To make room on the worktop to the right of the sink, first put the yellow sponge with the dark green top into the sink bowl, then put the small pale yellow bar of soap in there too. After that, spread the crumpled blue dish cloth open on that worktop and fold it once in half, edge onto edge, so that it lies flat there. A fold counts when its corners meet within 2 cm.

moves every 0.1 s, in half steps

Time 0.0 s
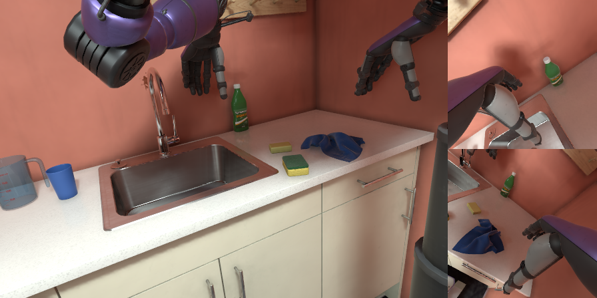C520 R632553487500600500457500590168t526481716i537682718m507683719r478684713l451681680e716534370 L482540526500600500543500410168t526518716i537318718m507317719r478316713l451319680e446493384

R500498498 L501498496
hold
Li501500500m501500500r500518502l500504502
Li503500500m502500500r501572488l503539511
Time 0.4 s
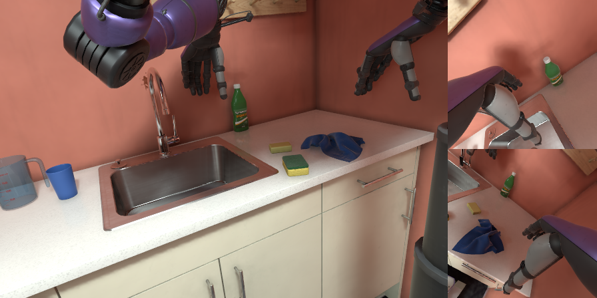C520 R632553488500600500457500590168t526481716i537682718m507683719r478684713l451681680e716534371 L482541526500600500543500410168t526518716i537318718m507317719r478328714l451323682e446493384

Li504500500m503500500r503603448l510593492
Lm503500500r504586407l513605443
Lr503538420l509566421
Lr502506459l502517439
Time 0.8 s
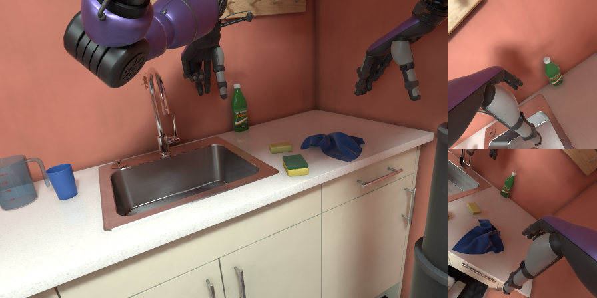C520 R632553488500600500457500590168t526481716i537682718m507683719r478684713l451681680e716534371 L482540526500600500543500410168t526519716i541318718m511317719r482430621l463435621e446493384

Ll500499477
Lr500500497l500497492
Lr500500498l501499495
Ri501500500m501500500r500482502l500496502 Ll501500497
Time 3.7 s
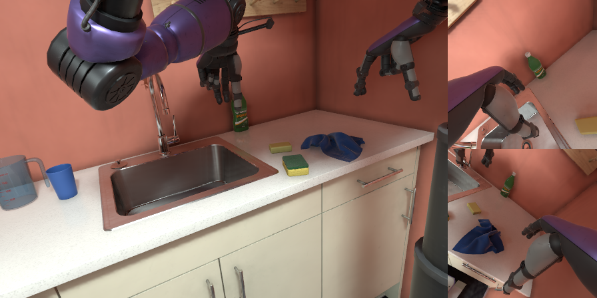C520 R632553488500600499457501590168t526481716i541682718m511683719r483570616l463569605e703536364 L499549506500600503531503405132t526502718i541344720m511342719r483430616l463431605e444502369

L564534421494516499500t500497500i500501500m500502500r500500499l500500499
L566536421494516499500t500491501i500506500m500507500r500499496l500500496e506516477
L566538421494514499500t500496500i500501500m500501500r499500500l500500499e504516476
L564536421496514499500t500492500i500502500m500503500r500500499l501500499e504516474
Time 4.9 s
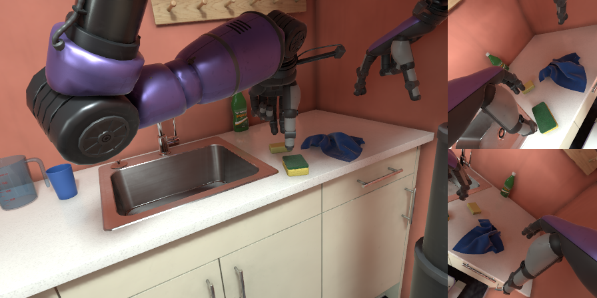C520 R632553487500600500457500590168t526481716i541682718m511683719r483570616l463569605e703535364 L539573457499600502502502400120t526491718i541346720m511345719r483429615l463431604e448516342

L536538455
L524528471
L512514484
hold
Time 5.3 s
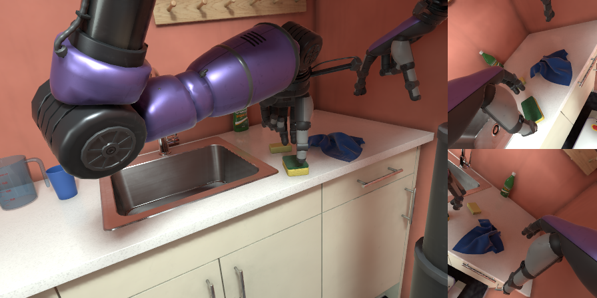C520 R632553487500600500457500590168t526481716i541682718m511683719r483570616l463569605e703535364 L545579451499600501500501400120t526491718i541346720m511345719r483429615l463431604e451519337

L502498499
hold
hold
hold
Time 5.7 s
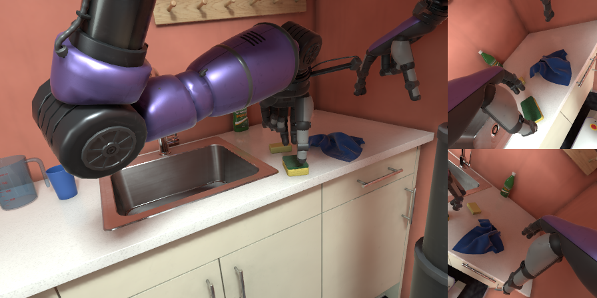C520 R632553487500600500457500590168t526481716i541682718m511683719r483570616l463569605e704535364 L545579451500600500500500400120t526491718i541346720m511345719r483429615l463431604e451519337

hold
L501498496
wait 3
L499508494500502500500
L498520491
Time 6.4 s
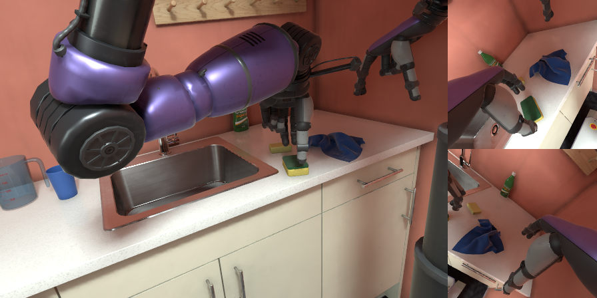C520 R632553488500600500457500590168t526481716i541682718m511683719r483570616l463569605e704535364 L545580450500600500499500400120t526491718i541346720m511345719r483429615l463431604e451519337

L496532491
L498538493
L499536496
L501526496
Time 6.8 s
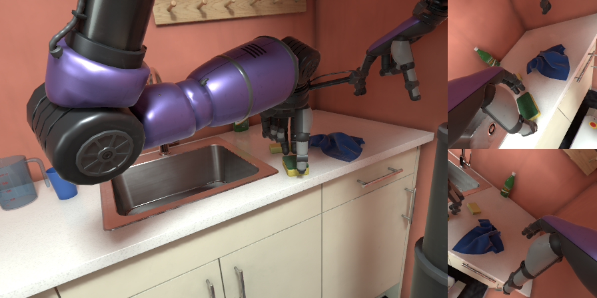C520 R632553487500600500457500590168t526481716i541682718m511683719r483570616l463569605e704535364 L544588449500600500499500400120t526491718i541346720m511345719r483429615l463431604e451520334

L501512496
hold
L500498498
hold
L500500498
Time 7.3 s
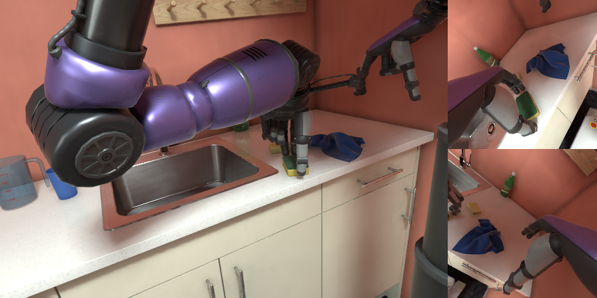C520 R632553487500600500457500590168t526481716i541682718m511683719r483570616l463569605e704535364 L544589449500600500499500400120t526491718i541346720m511345719r483429615l463431604e451520333

L500504498
L500508498e493494519
L503510497
L500510498
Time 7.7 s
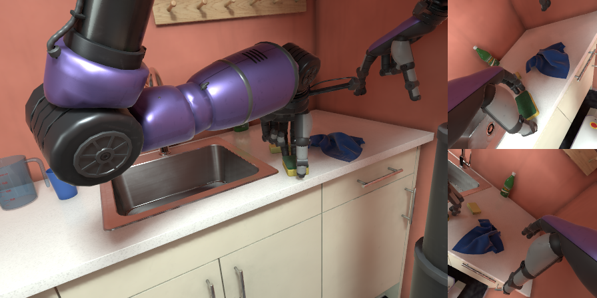C520 R632553488500600500457500590168t526481716i541682718m511683719r483570616l463569605e704536364 L544591449500600500499500400120t526491718i541346720m511345719r483429615l463431604e451520334

L501512496
L501512496
L501512496
L502510499
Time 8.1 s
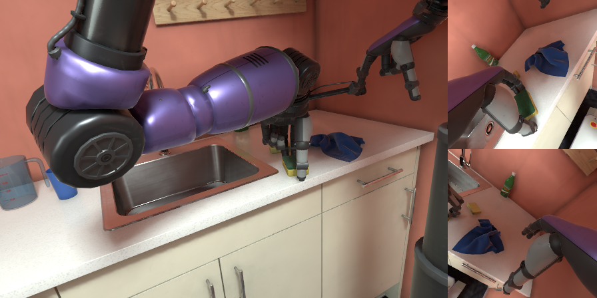C520 R632553487500600500457500590168t526481716i541682718m511683719r483570616l463569605e703536364 L544593449500600500499500400120t526491718i541346720m511345719r483429615l463431604e451520333

L502510499
R500498498 L500498498
Lm501499501
L501498496
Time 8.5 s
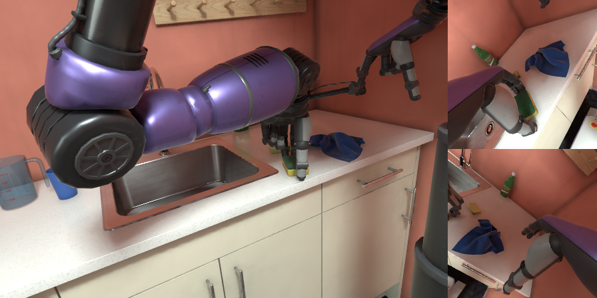C520 R632553488500600500457500590168t526481716i541682718m511683719r483570616l463569605e703536364 L544593450500600500499500400120t526491718i541345720m511345719r483429615l463431604e451520333

hold
hold
hold
L500498498
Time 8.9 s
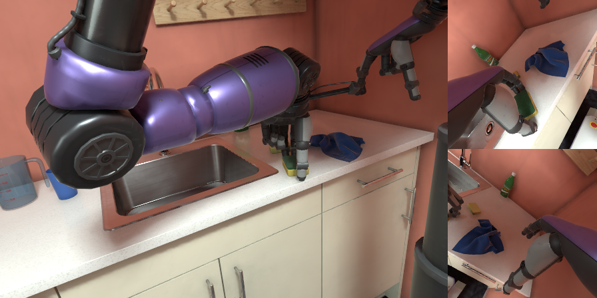C520 R632553488500600500457500590168t526481716i541682718m511683719r483570616l463569605e703536364 L544593449500600500499500400120t526491718i541345720m511345720r483429615l463431604e451520332

L500496498
hold
hold
hold
Lt500493500i500508500m500508500
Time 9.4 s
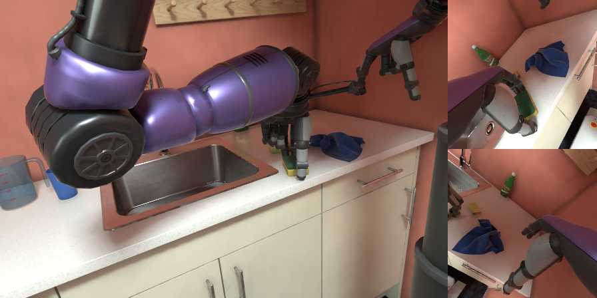C520 R632553488500600500457500590168t526481716i541682718m511683719r483570616l463569605e703536364 L544593449500600500499500400120t526491718i541346720m511345720r483429615l463431604e451520333

Lt500489500i500511500m500512500
Lt500489500i500511500m500512500
Lt500490500i500512500m500512500
Lt500491500i500512500m500513500
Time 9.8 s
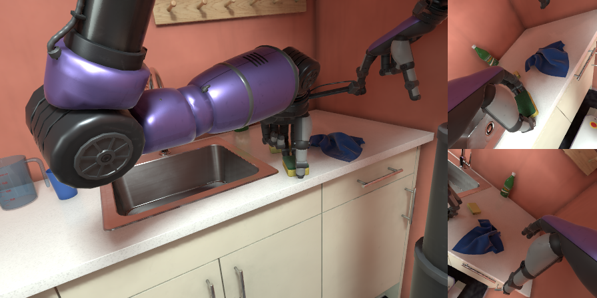C520 R632553488500600500457500590168t526481716i541682718m511683719r483570616l463569605e703536364 L544593449500600500499500400092t527478718i541361720m511361720r483429615l463431604e451520333

Lt500491500i500512500m500512500
Lt500490500i500506500m500506500
Lt500501499i500501499m500502499
Lt500497499i500503499m500504498r500500499l500500499
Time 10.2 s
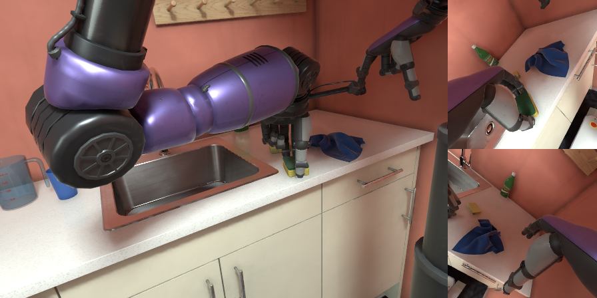C520 R632553488500600500457500590168t526481716i541682718m511683719r483570616l463569605e703536364 L544593449500600500499500400084t526477718i542367719m511367720r483429615l463431604e451520333

Lt500493499i500506499m500507498r500500495l500499496
Lt500488500i499507500m500507499l501499495
Lr500500495l501499496
Lt500491500i499505500m500505500r500500495l501499496
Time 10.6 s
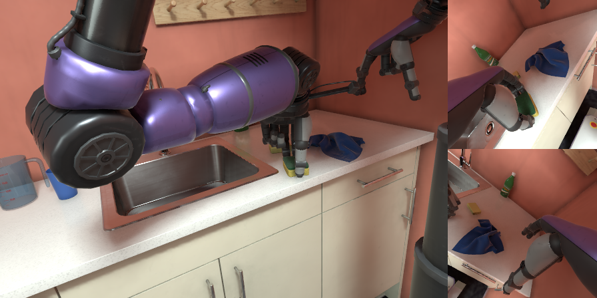C520 R632553488500600500457500590168t526481716i541682718m511683719r483570616l463569605e703536364 L544593449500600500499500400074t526472718i541371719m511372719r483429610l463430599e451520333

Lt501491499i500506499m500506499r500499495l501499496
Lt501491499m499506499r500499495l501499496
Lt500491499i500506499m499506499r499499495l500499496
Lr499499495l500499496
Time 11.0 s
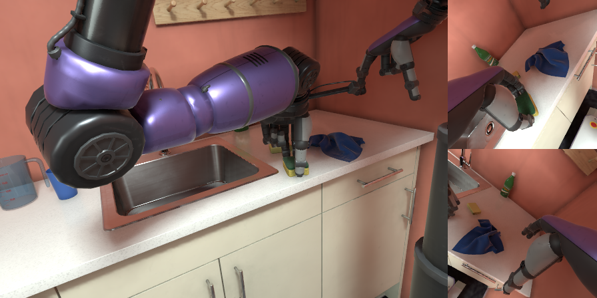C520 R632553488500600500457500590168t526481716i541682718m511683719r483570616l463569605e703536364 L544593449500600500499500400069t526470718i541374719m511375719r483429603l463429593e451520333

L499490498r499499495l500499496
L488478497t500493499r500498496l500499497
L474458498t500495499i500503500r500498498
L457442498t500496500i500502500m500503500r500498501l501500501
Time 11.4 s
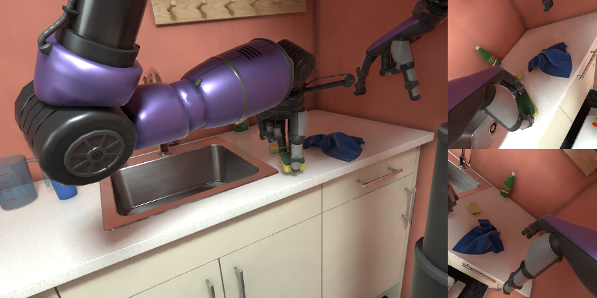C520 R632553488500600500457500590168t526481716i541682718m511683719r483570616l463569605e703536364 L540586449500600501499501400069t526470717i541375719m511375719r483427599l462427590e449519332

L438436500t500497500m500502500r499500504l501501503e441454513
L417448496i500502500r500501505l501502505
L400468496t500496500r500501506l501502505
L392488497i500502500r500501506l501502505
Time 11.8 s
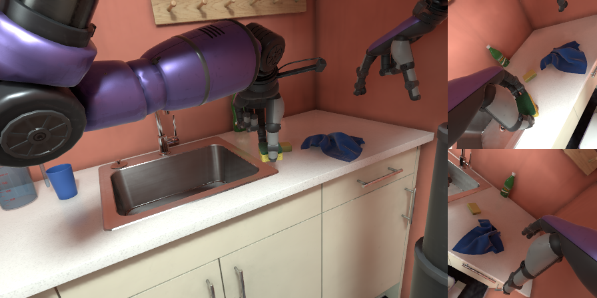C520 R632553488500600500457500590168t526481716i541682718m511683719r483570616l463569605e703536364 L522577449500600501499501400072t526473718i542374720m511375720r483428606l462430596e436509328

L389498498i500502500r500501505l501501504
L389500498r500501504l501501504e436436474
L390498496e442434478
L390498496
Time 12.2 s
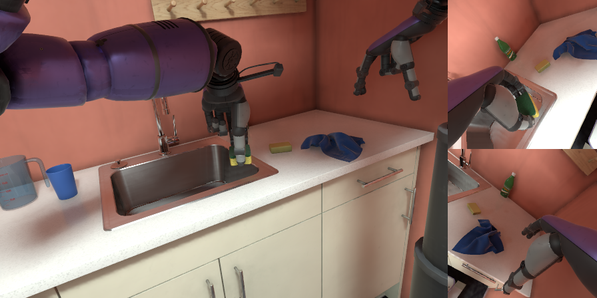C520 R632553488500600500457500590168t526481716i541682718m511683719r483570616l463569605e703536364 L499577449500600500498500400073t526473718i542373720m511375720r483429611l463431600e422495319

L390498496
L390500496
L392500497
L392502497
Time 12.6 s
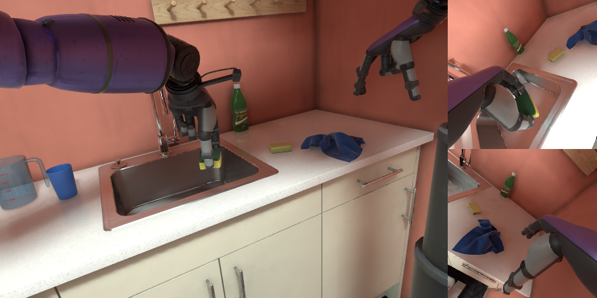C520 R632553488500600500457500590168t526481716i541682718m511683719r483570616l463569605e703536364 L475578449501600500498500400073t526473718i542373720m511375720r483429611l463431600e413482310

L394510497e475456494
L395522499
L401540501
L413558502
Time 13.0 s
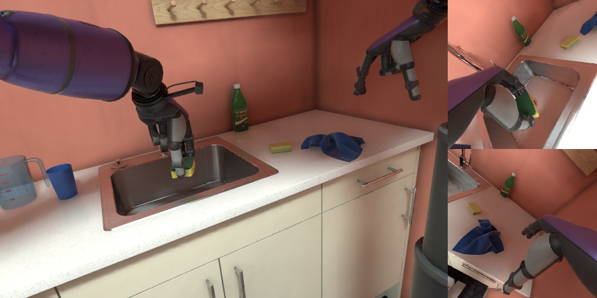C520 R632553488500600500457500590168t526481716i541682718m511683719r483570616l463569605e703536364 L453584449501600499498499400073t526473718i542373720m511375720r483429611l463431600e408473306

L427574505
L443586507
L457596508
L465602508
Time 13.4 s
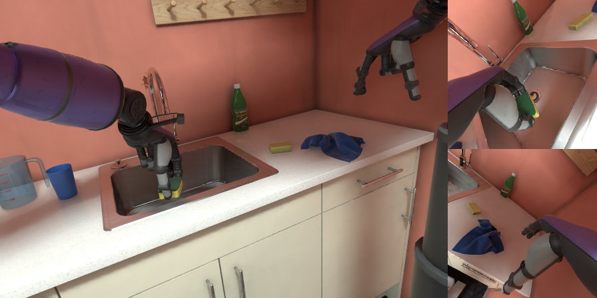C520 R632553488500600500457500590168t526481716i541682718m511683719r483570616l463569605e703536364 L441603452502600499498499400073t526473718i542373720m511375720r483429611l463431600e409476309

L471602509
L473598508e530552555
L481592504
L489580503
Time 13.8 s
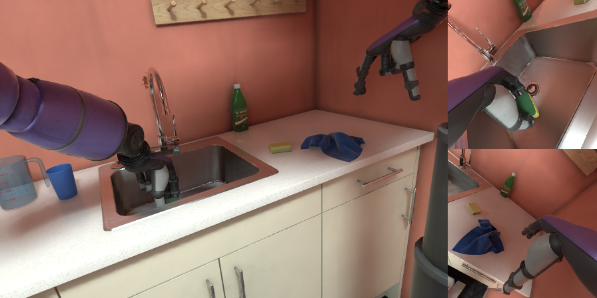C520 R632553488500600500457500590168t526481716i541682718m511683719r483570616l463569605e703536364 L434624454502600499499499400073t526473718i542373720m511375720r483429611l463431600e414484316

L498566500
L505552497
L507534496
hold
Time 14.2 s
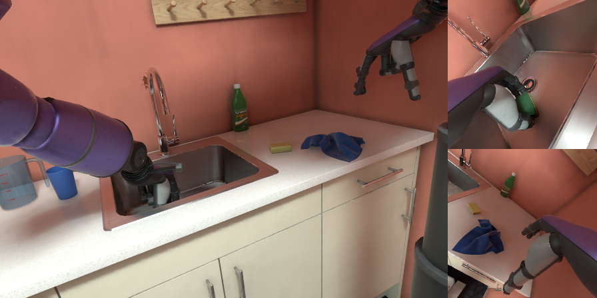C520 R632553488500600500457500590168t526481716i541682718m511683719r483570616l463569605e703536364 L434633454501600500499500400073t526473718i542373720m511375720r483429611l463431600e418490319

L509502498
hold
hold
hold
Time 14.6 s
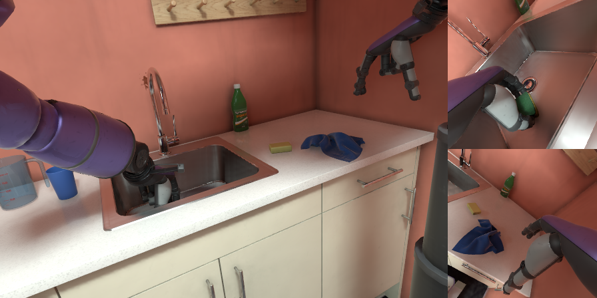C520 R632553488500600500457500590168t526481716i541682718m511683719r483570616l463569605e703536364 L434633454500600500499500400073t526473718i542373720m511375720r483429611l463431600e419491318

hold
L506500493
L508500494
hold
hold
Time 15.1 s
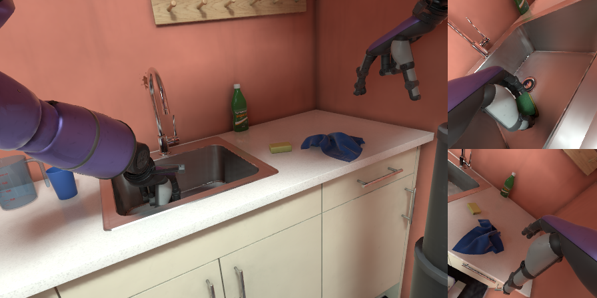C520 R632553488500600500457500590168t526481716i541682718m511683719r483570616l463569605e703536364 L435633454500600500499500400073t526473718i542373720m511375720r483429611l463431600e419492318

hold
L503500497
L503504497
L503508497
L503510497
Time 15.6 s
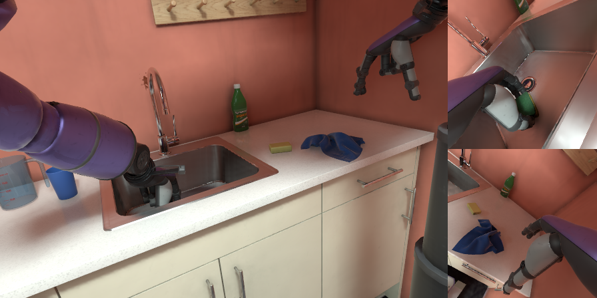C520 R632553488500600500457500590168t526481716i541682718m511683719r483570616l463569605e703536364 L435634454500600500499500400073t526473718i542373720m511375720r483429611l463431600e419492319

L503510497
L505510497
R500498498 L503496497
R500498498 Ll501500499
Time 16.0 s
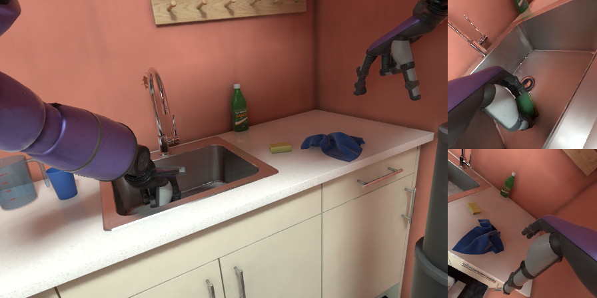C520 R632553488500600500457500590168t526481716i541682718m511683719r483570616l463569605e703536364 L435635454500600500499500400074t526474718i542374720m511375720r483429611l463431600e420492319

Lr500500499
hold
hold
hold
